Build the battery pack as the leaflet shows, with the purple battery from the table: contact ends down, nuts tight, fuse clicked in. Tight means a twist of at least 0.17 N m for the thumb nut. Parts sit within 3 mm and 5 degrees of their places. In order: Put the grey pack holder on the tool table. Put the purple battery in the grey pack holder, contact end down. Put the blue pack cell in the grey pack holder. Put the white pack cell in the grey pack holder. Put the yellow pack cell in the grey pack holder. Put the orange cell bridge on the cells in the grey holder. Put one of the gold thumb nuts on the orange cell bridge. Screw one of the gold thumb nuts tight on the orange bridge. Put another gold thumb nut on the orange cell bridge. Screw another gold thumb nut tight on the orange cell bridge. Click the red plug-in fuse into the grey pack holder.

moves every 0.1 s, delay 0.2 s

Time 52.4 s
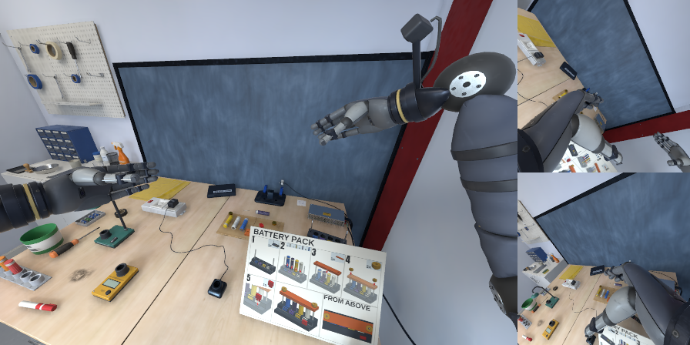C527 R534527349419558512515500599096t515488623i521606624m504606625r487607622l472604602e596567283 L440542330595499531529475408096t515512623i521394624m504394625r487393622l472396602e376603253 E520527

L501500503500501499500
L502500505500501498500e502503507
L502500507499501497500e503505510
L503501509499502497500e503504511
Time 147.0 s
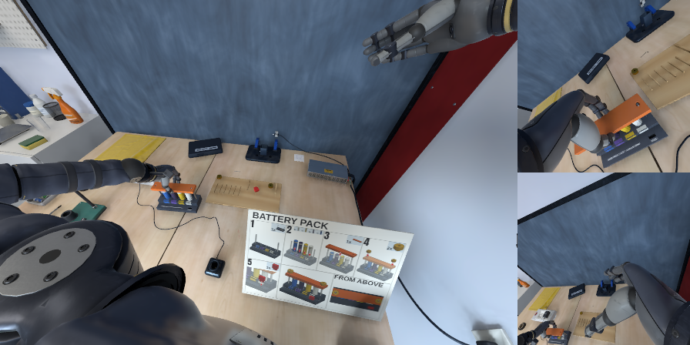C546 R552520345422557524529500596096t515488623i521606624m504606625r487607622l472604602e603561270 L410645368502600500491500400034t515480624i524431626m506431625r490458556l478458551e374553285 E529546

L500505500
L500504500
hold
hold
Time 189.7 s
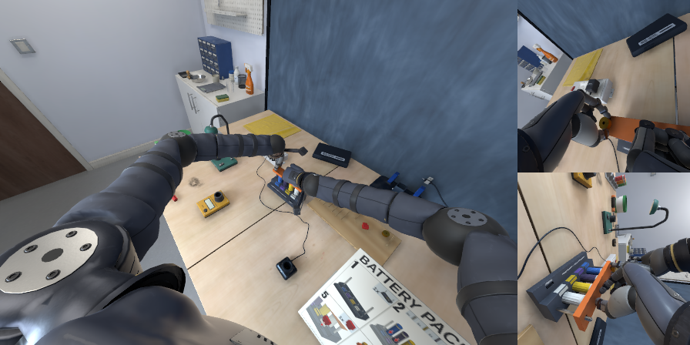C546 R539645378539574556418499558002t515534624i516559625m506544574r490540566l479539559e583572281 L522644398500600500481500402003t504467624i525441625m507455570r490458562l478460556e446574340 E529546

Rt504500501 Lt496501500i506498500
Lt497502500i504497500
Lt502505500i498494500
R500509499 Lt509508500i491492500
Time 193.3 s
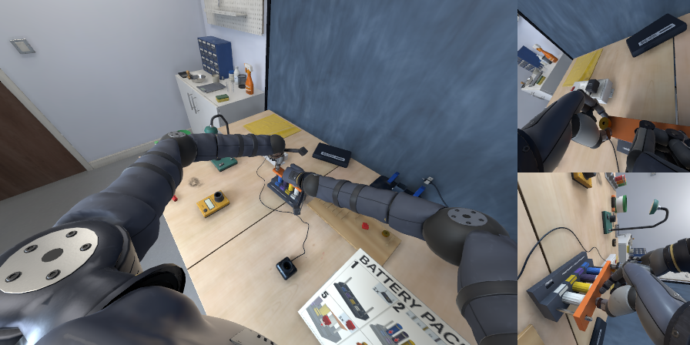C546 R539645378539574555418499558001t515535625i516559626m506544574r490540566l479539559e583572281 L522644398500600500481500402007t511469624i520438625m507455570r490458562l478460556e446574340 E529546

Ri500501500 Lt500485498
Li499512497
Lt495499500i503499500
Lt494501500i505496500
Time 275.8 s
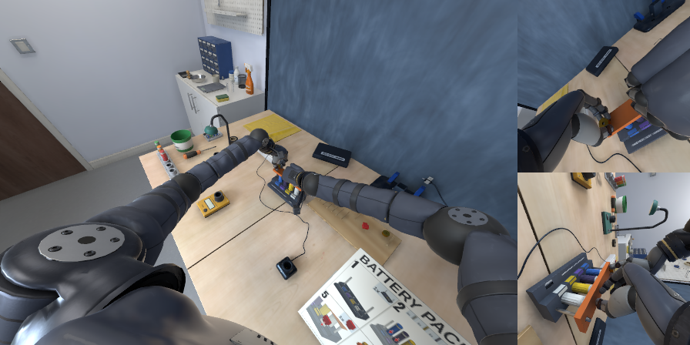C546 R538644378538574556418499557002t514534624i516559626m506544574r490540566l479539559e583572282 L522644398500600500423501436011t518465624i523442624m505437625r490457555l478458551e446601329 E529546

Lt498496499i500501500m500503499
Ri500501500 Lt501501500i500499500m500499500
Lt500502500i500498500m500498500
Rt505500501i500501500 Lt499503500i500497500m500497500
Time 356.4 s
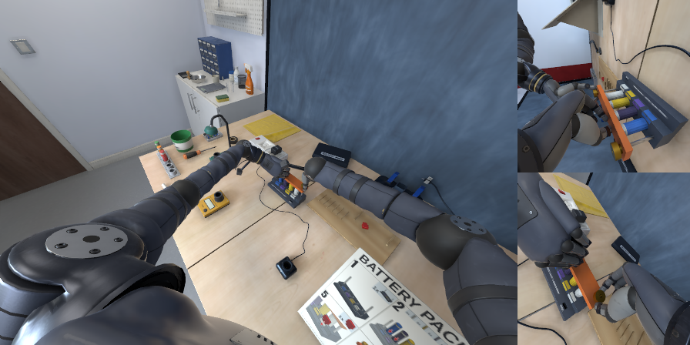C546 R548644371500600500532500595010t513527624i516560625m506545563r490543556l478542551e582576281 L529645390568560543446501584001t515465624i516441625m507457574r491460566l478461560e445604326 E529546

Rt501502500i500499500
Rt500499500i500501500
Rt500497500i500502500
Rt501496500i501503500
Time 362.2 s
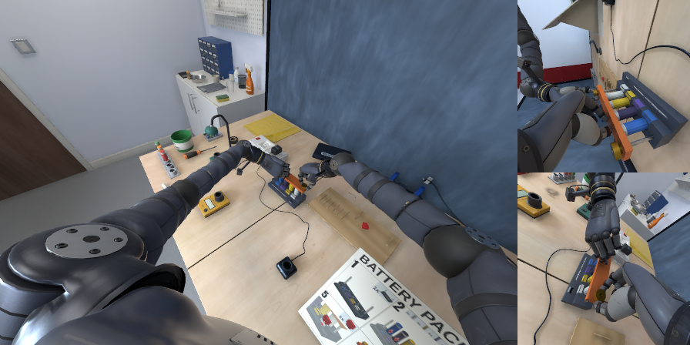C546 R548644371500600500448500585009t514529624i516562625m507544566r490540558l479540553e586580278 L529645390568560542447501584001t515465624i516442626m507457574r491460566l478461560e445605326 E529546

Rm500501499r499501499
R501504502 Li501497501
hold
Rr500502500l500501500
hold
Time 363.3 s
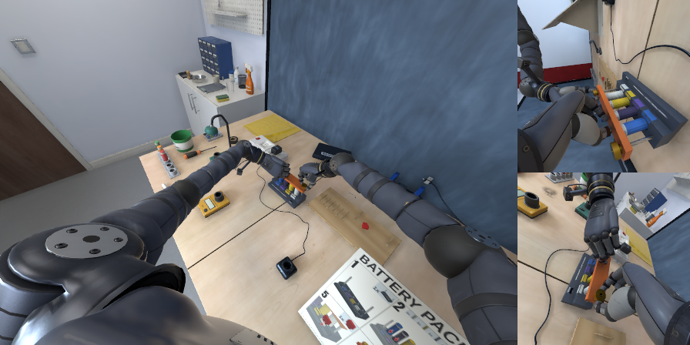C546 R548644371500600500454500589009t513529624i516561625m507545563r490543556l478542551e587580278 L529645390568560543446501584001t515465624i516441626m507457574r491460566l478461560e445605326 E529546

R501503502499511500500 Li501496501
R501503502500511499500
R501504502500511499500
R501504502499512500500t507514497i501490497
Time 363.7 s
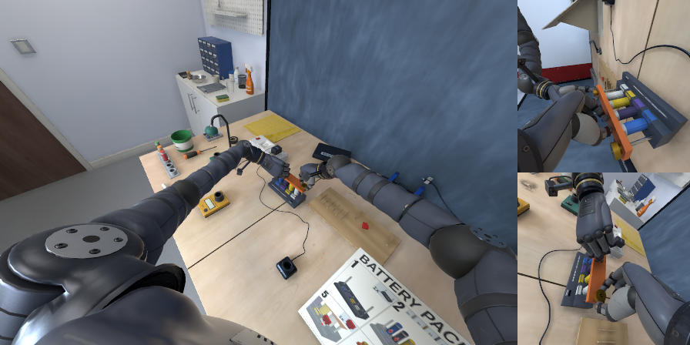C546 R548644371500600500467500594009t512529624i516561625m507545563r490543556l478542551e588578278 L529645390568560543446501584001t515465624i516441625m507457574r491460566l478461560e445605326 E529546

R501503502499512500500
R501503503499511500500
R501504503499511500500
R501504502500511499500t509514496
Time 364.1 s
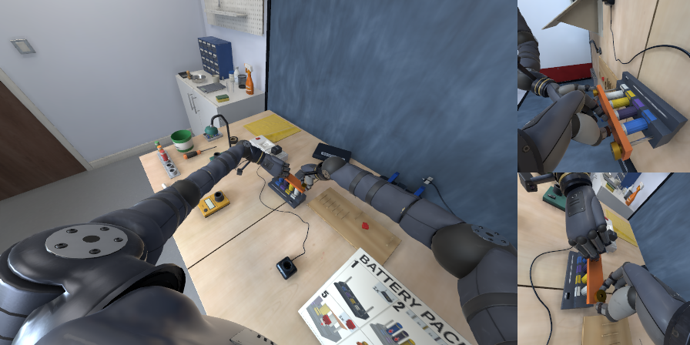C546 R548644371500600500483500599009t511529624i517561625m507545563r490543556l478542551e588578278 L529645390568560543446501584001t515465624i516441625m507457574r491460566l478461560e445605326 E529546

R501503502500512499500
R501503502499512500500
R501504502499511500500
R502504502500511500500
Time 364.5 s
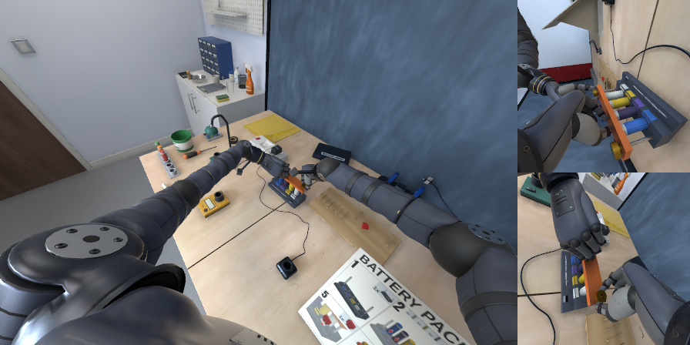C546 R548644371500600500499500600009t511529624i517561625m507545563r490543556l478542551e587578278 L529645390568560543446501584001t515465624i516441625m507457574r491460566l478461560e445605326 E529546

R501504502500512500500t510515496i500491497
R501504502499512500500
R501503503499512500500
R501503503499512499500
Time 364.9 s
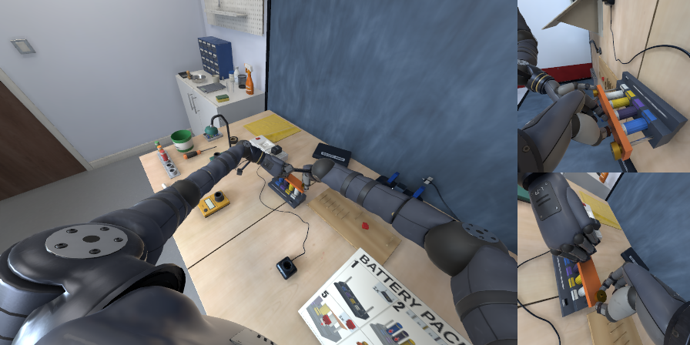C546 R548644371500600500517500599009t513528624i516561625m507545563r490543556l478542551e585579279 L529645390568560543446501584001t515465624i516441625m507457574r491460566l478461560e445605326 E529546

R501504502499511499500
R500504502500511500500
R500503502500512500500
R501503502499511500500
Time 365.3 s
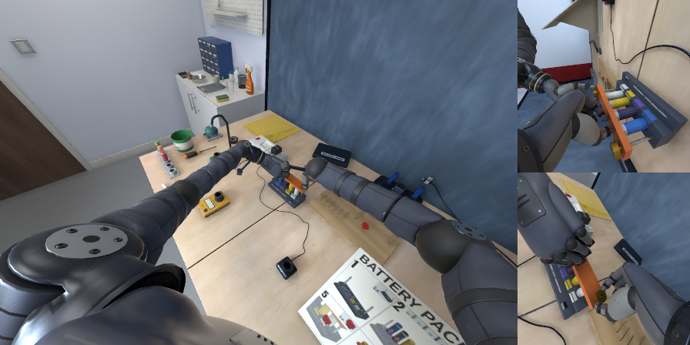C546 R548644371501600500530500595009t512528624i516561625m507545563r490543556l478542551e582579280 L529645390568560543446501584001t515465624i516441625m507457574r491460566l478461560e445605326 E529546

hold
hold
R501502502500500500500t511513497i500492498
Rt505506499i500497499
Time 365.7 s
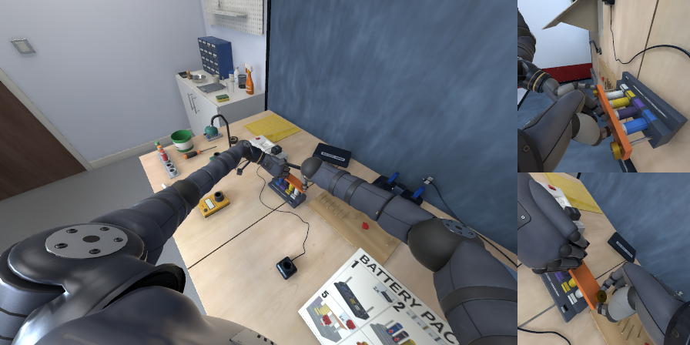C546 R548644370501600500540500591009t510528624i516561625m507545563r490543556l478542551e580579281 L529645390568560543446501584001t515465624i516441625m507457574r491460566l478461560e445605326 E529546

Rt500499500i500501500
Rt500498500i500502500
Rt500497500i500503500
Rt500497500i500503500
Li501497501
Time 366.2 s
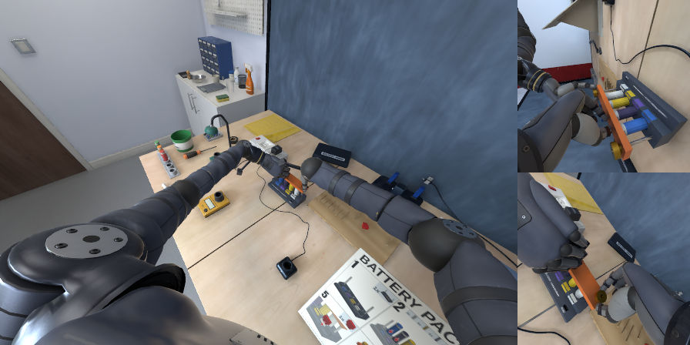C546 R548644370501600500540499592015t510525624i516564625m507545563r490543556l478542551e580579281 L529645390568560543446501584001t515465624i516441625m507457574r491460566l478461560e445605326 E529546

hold
Ri500502500
hold
hold
Li502498501
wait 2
R500502502499491500500i500500501
R500502502499480500500
R501502502500473501500
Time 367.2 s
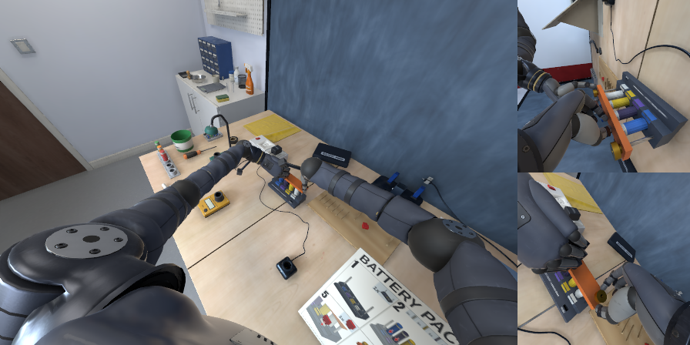C546 R548644370501600500539499592016t510524624i516566625m507545563r490543556l478542551e581579281 L529645390568560542446501584001t515465624i516441625m507457574r491460566l478461560e445605326 E529546

R501503502500472501500
R501503503500473500500
R501503503499474500500 L499514500
R500503502499475501500
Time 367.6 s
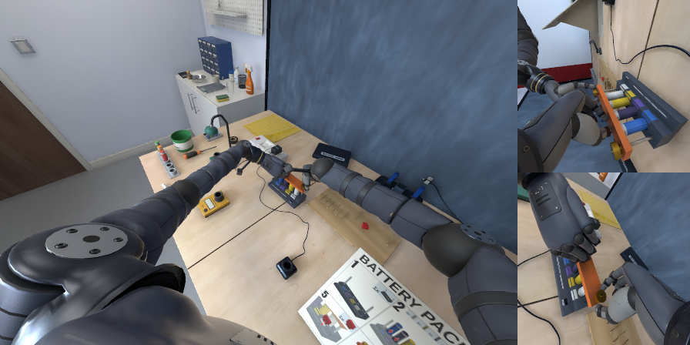C546 R548644371501600500496500600016t510524624i516565625m507545563r490543556l478542551e587579278 L529645390568560543446501584001t515465624i516442625m507457574r491460566l478461560e445605326 E529546

R501503502500477501500i500500499
R501503502500479500500
R501502502499480500500
R500502502499482500500
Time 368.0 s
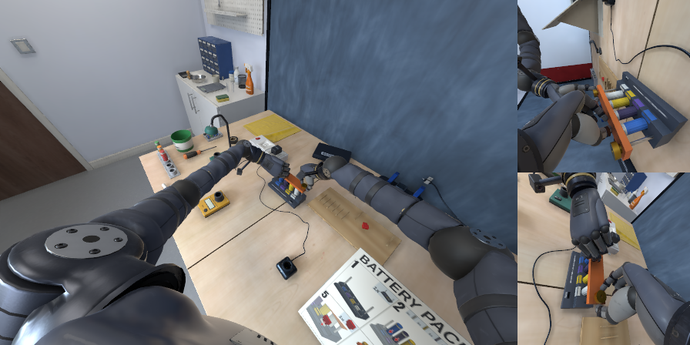C546 R548644371501600501463500593016t510524624i516565625m507545563r490543556l478542551e587580277 L529645390568560542447501585001t515465624i516441626m507457574r491460566l478461560e445604326 E529546

R500502502500489500500
hold
L499513499
R502502501t501500500m500499502r500499501l500499501
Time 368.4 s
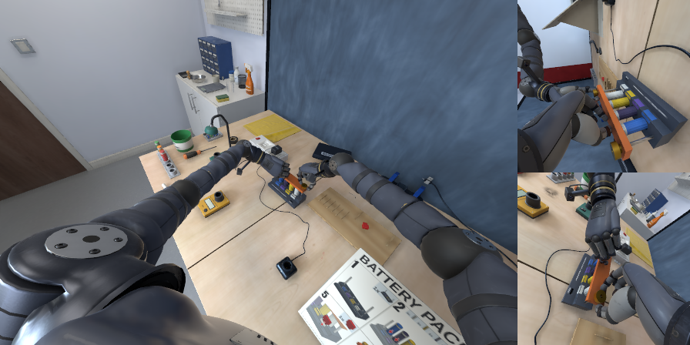C546 R547644371500600500448500585016t510524624i516565624m507545563r490543556l478542551e586582278 L529645390568560542447501585001t515465624i516441626m507457574r491460566l478461560e445604326 E529546

Ri500501501
Rm500500501
hold
Li501498501
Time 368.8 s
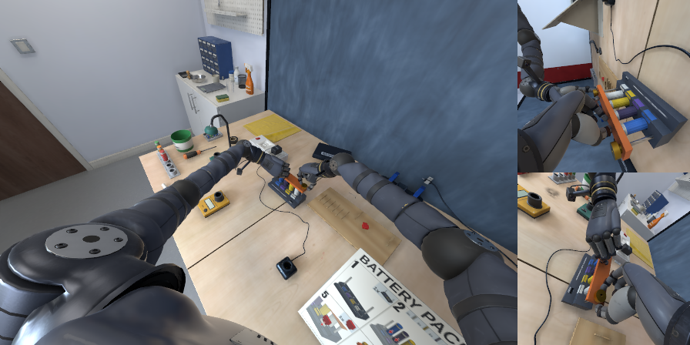C546 R548644371500600500448500585016t511524624i516565625m507545564r490542557l478541552e586582277 L529645390568560542446501584001t515465624i516441626m507457574r491460566l478461560e445604326 E529546

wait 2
Rt504506500i499497500m500499510r500498509l501498508
hold
Ri500496500
Rt502499500i500496500
Ri500495500
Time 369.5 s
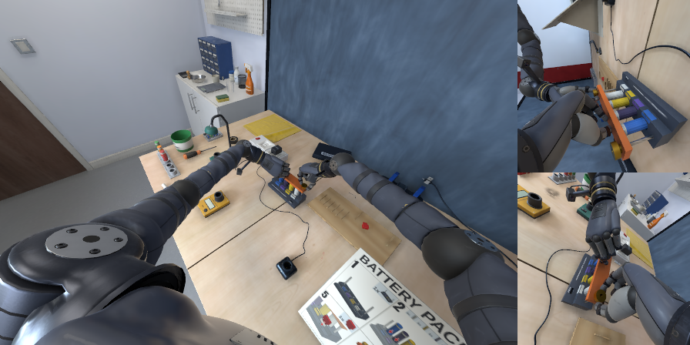C546 R548644371500600500448500585011t513527624i515564625m507543573r490540565l479539559e586582277 L529645390568560542446501584001t515465624i516441626m507457574r491460566l478461560e445604326 E529546

Rt502507499i501494499
Rt502518495i502485494m500500497r500500497l500500498
Rt503527491i504476489l501500497
Rt503528489i505475488m500500497r500500497
R501503501t504528490i505475489m500500497r500500497l501501497
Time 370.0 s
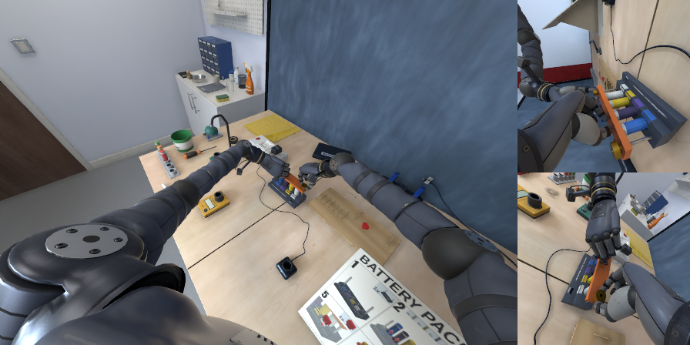C546 R548644371500600500448500585008t515529624i515561625m507544572r490540564l479539558e586582277 L529645390568560542446501584001t515465624i516441626m507457574r491460566l478461560e445604326 E529546

Rm500500497r500500497
Rt503528490m500500497r500500497l500500498
R501504502m500500497r500500497l500500498
hold
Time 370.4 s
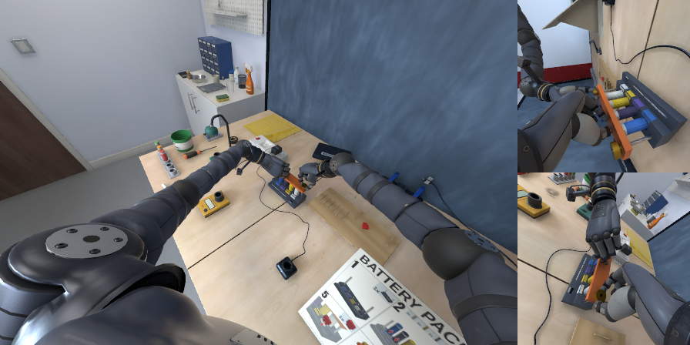C546 R548644370500600501448500585008t515529624i515561625m507544569r490540560l479540555e586582277 L529645390568560542446501584001t515465624i516441626m507457574r491460566l478461560e445604326 E529546

Rm500500497r500501497l500501498
hold
R501503501m500500497l500501498 Li501498500
L500514499
Rm500501498r499501499l500501499
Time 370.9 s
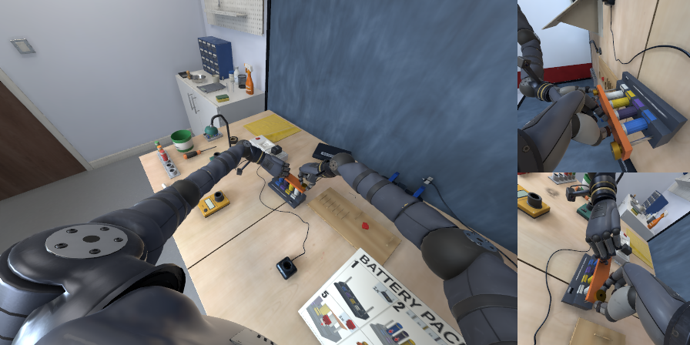C546 R548644371500600501448500585008t514529624i515561625m507544565r490541557l479541552e586582277 L529645390568560543446501584001t515465624i516441626m507457574r491460566l478461560e445604326 E529546

hold
hold
R500504502500501500500 L499514500
R500504502500505500500
R501503501499509500500
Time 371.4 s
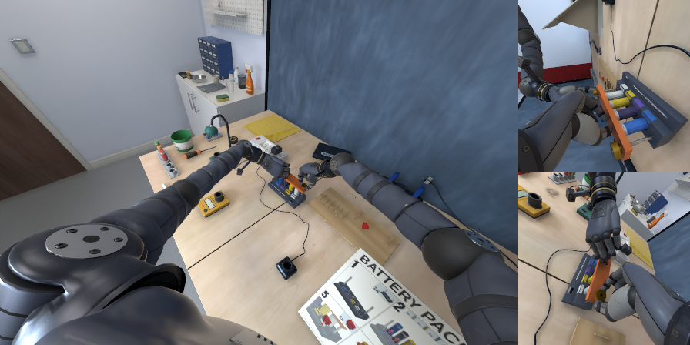C546 R548644371500600501448500586008t514529624i515561625m507545563r490542556l478542551e586582277 L529645390568560542447501584001t515465624i516441625m507457574r491460566l478461560e445604326 E529546

R501503502499510500500
R501504502500511500500
R501504502500511500500
R501503502499511500500t508528490r500501500
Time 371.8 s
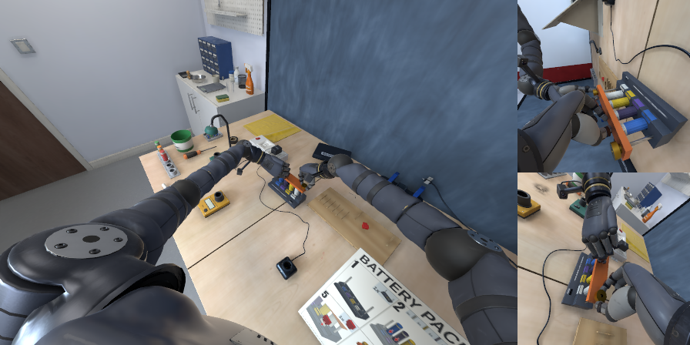C546 R547644370500600501461500592008t511529624i515561625m507545562r490542556l478542551e588581277 L529645390568560542447501584001t515465624i516441625m507457574r491460566l478461560e446604326 E529546

R502503502499511500500
R502503502500512500500
R502503502500512500500
R502504502499511500500
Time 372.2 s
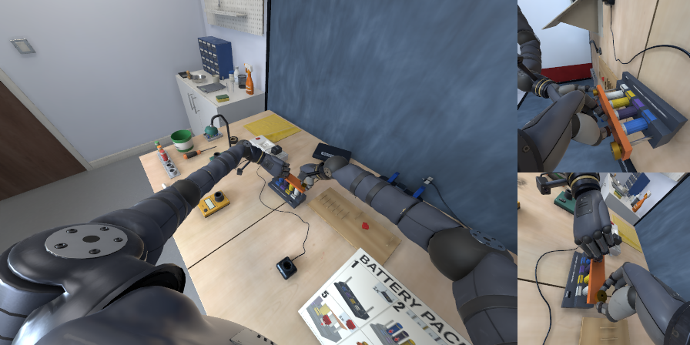C546 R547644370500600500474500596008t510530624i515561625m507545562r490543556l478542551e588580277 L529645390568560542447501585001t515465624i516441625m507457574r491460566l478461560e446604326 E529546

R501504502499511499500t511528489
R501504502499512499500
R501503502500512500500 L499515499
R501503502500511500500
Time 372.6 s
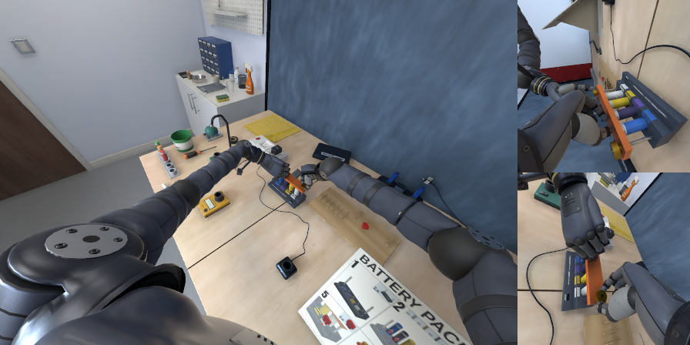C546 R547644371501600500490500599008t511529624i516561625m507545562r490543556l478542551e587580277 L529645390568560542447501584001t515465624i516441625m507457574r491460566l478461560e446604326 E529546

R500504502499511500500 Li501499501
R500504503499512500500
R500504502500512500500
R500503502500512500500
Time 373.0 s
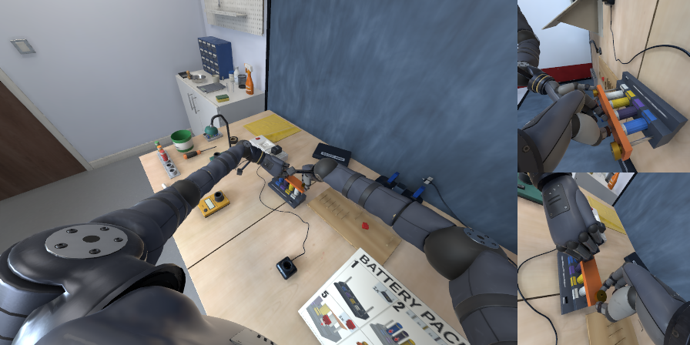C546 R547644371501600500506500600008t512529624i516561625m507545562r490543556l478542551e585581278 L529645390568560543446501584001t515465624i516441625m507457574r491460566l478461560e445605326 E529546

R500503503499511500500
R500504503499511500500
R500503502499512500500t511528489i504476490 Li501498501
R500503502500512500500
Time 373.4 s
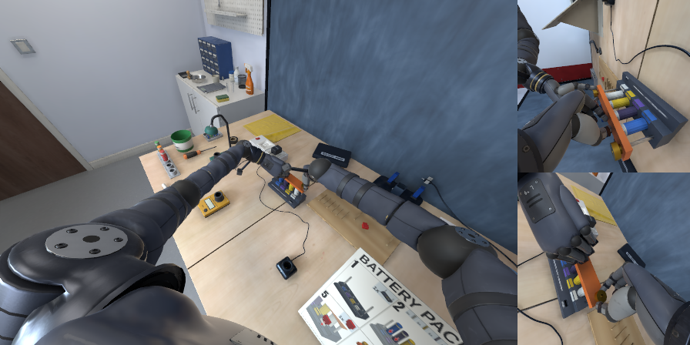C546 R548644371501600500522500598008t511529624i516560625m507545562r490543556l478542551e583581279 L529645390568560543446501584001t515465624i516442625m507457574r491460566l478461560e445605326 E529546

R499504503500511500500
R497503503499510500500t510528489i498475488
R497503503499506501500
Rt512528489
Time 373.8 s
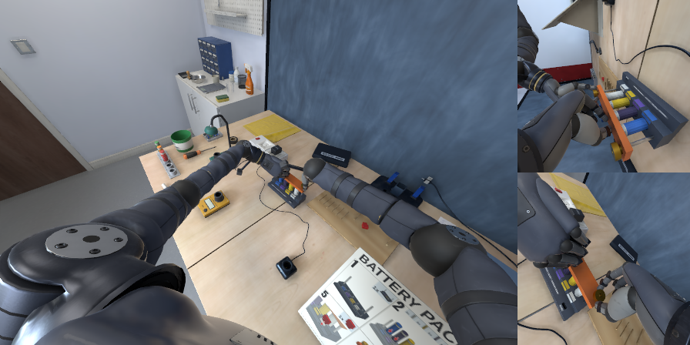C546 R548644371501600500538499593007t513530624i523560625m507545562r490543556l478542551e580582280 L529645390568560543446501584001t515465624i516442625m507457574r491460566l478461560e445605327 E529546

Li501497501
Rt515529489i502476489
R501502502t510521494i500482493
Rt502506499i502494499
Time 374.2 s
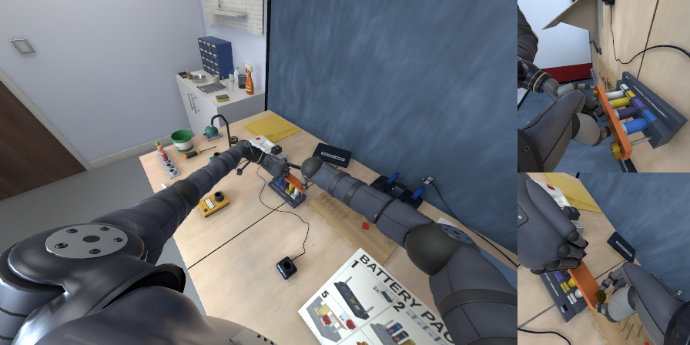C546 R548644370501600500541500591008t512529624i518560625m507545562r490543556l478542551e580582280 L529645390568560543446501584001t515465624i516442626m507457574r491460566l478461560e445605326 E529546

R500502503t496500499i502500500
Rt496499499i502502500
Rt498498499i501503499
Rt499497500i501504500
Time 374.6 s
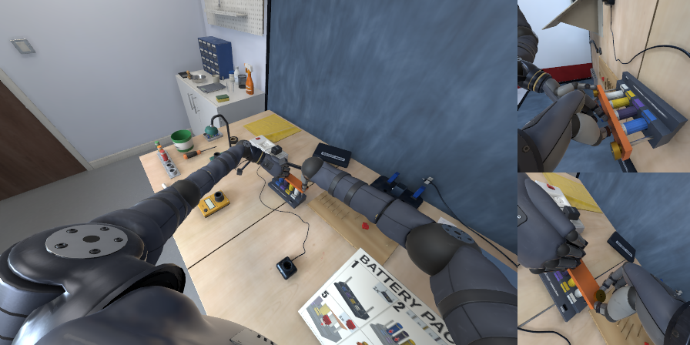C546 R548644370500600500541500591011t513527624i517562625m507545562r490543556l478542551e580582280 L529645390568560543446501584001t515465624i516441626m507457574r491460566l478461560e445605326 E529546

Ri501503500
Li502497501
hold
hold
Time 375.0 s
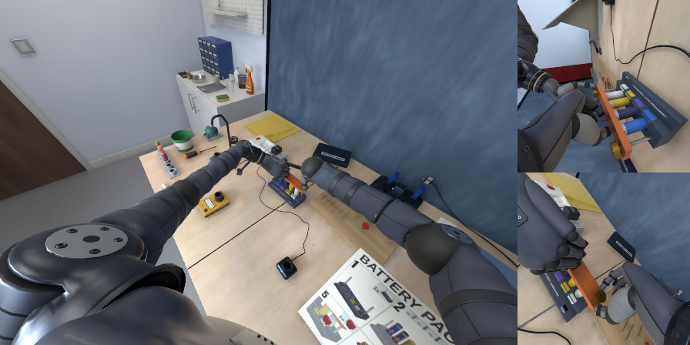C546 R548644370500600500541500591016t512524624i519566625m507545562r490543556l478542551e580582280 L529645390568560542446501584001t515465624i516441626m507457574r491460566l478461560e445605326 E529546

R500502502500497500500
R500502502500487500500
R501502501499476500500t501500500i499501500m500499504r500498502l500499501
R502502501499472500500m500499505r500499504l500500503 Li502498500
R501502502500472501500t501501500i498501500r500499504 L500514499
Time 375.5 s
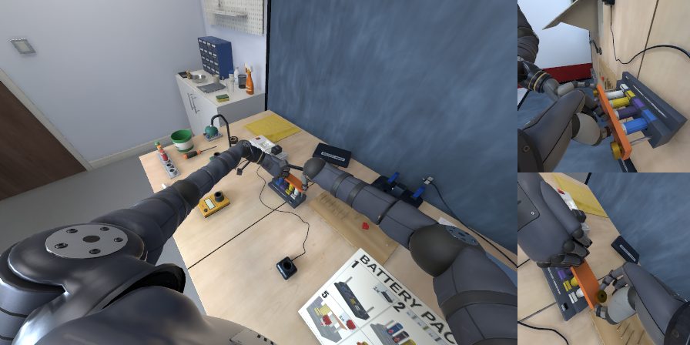C546 R548644370501600499518500598016t512524624i518566625m507544565r490541557l478541552e583582279 L529645390568560542446501584001t515465624i516441626m507457574r491460566l478461560e445605326 E529546

R500502502500473501500i499501501m500500502r500500502l500500501
R501502502500474501500i499501501r500500501l500499501
R500502502500476500500
R501503502500478500500l501499501
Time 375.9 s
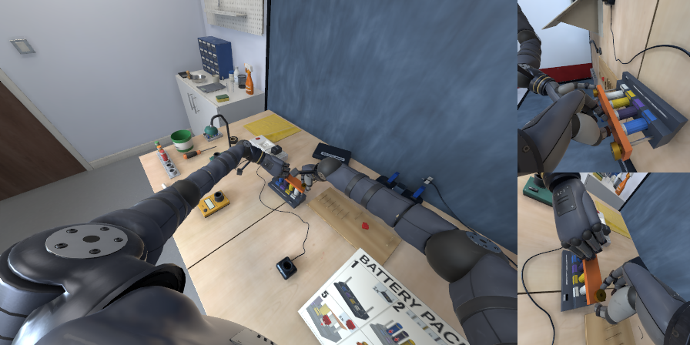C546 R548644370500600500483500599016t513524624i517567626m507544568r490541560l478541554e588582276 L529645390568560542446501584001t515465624i516441625m507457574r491460566l478461560e445605326 E529546

R500503501500479500500
R501503501499480500500
R501503501499484500500
R500503501i501500500
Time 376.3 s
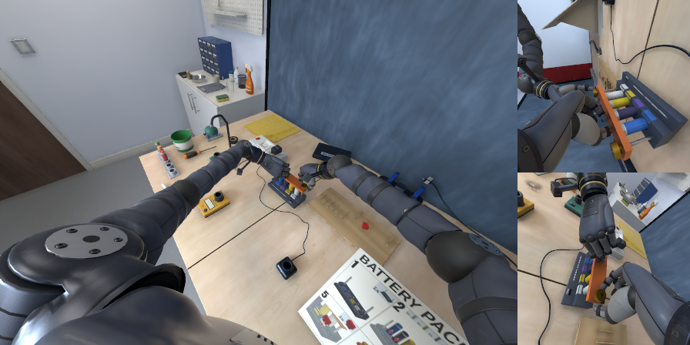C546 R548644370500600500453500589016t513525624i516568626m507544568r490541561l478540555e587583277 L529645390568560542446501584001t515465624i516441625m507457574r491460566l478461560e445605326 E529546

R500503501500498500500 Li501498502
R500503501i501499499
hold
R500502502
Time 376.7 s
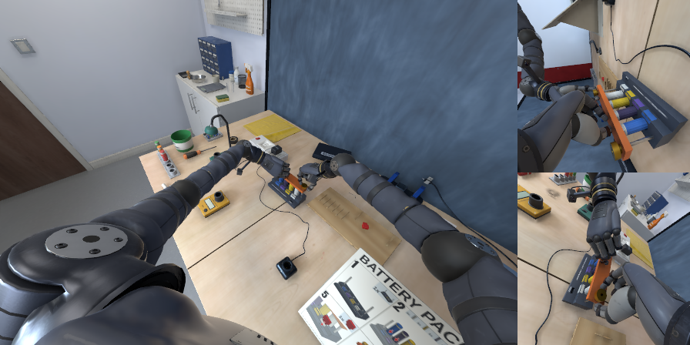C546 R548644370500600501447499585016t513525624i517567625m507544568r490541561l478540555e586583277 L529645390568560542447501584001t515465624i516441626m507457574r491460566l478461560e445605326 E529546

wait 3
Rt502504501i498499501m499500507r500499505l501499505 Li502497500
hold
Rt502505500i498498500
Rt501506500i500495500m500500501l500500501
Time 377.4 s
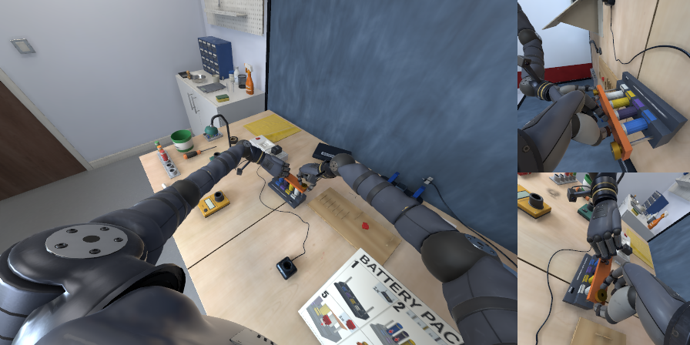C546 R547644370500600501447500585012t514527625i516566626m506544573r490540565l479539559e586583277 L529645390568560542446501584001t515465624i516441625m507457574r491460566l478461560e445605326 E529546

Rt501501500i500495500
R501503502t500505499i500496499
Rt502515495i502486495m500500498r500500498l500500498
Rt503525491i504478491m500500497r500500497
